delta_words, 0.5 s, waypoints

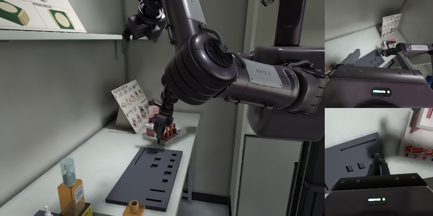R -18 459 1052, -25 97 8, 39 3 92, 13. L -72 15 773, -27 62 74, 78 -31 55, 110. Base. Camera 559, 0 29 96, 100 0 0

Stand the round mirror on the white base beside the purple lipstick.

R right 48 up 56 away 79 tipnear 3 cw 32 tipleft 5 close 5 L away 1 tipaway 0 B500500500
